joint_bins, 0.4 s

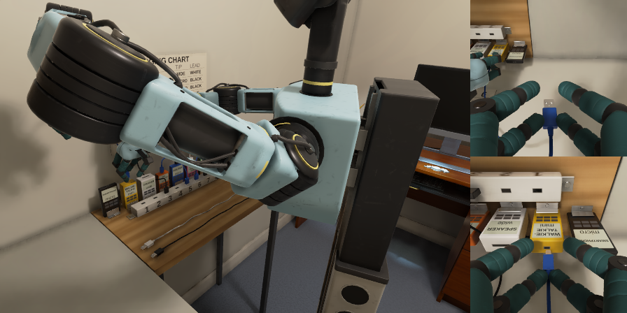R joints 83 8 -86 72 62 -89 -6, 577 -10 138, 32 -12 -94, 35 94 0, 27, tips 19 -22 131, 19 22 131, -19 8 131, -19 -9 131. L joints 136 46 -117 97 111 -73 -66, 543 190 356, 37 -15 -92, 37 93 0, 17, tips 19 17 131, 19 -16 131, -19 -12 130, -19 16 131. Torso joints 691. Base. Camera 10 636 579, 29 -86 -42, -94 -34 5

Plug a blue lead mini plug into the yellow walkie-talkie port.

126 132 126 135 124 132 129 63 128 128 128 128 128 128 128 128 128 128 128 128 128 128 128 128 128 128 128 38 128 128 128 128 128 128 128 128 128 128 128 128 128 128 128 128
